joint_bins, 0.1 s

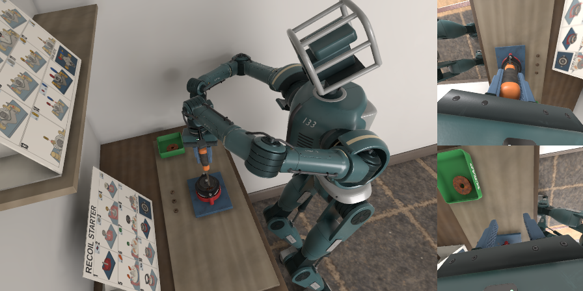R joints 74 71 -68 112 -93 98 -55, 409 -339 167, 1 0 -100, -100 -9 -1, 55. L joints 116 5 -101 78 116 -90 142, 454 -28 277, 0 5 -100, 95 -30 -1, 29. Torso joints 403. Base. Camera 523 754 1030, -12 -74 -67, -97 24 -10

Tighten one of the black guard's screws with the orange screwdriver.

127 132 128 127 128 125 128 127 127 127 126 128 128 130 141 1 128 128 128 128
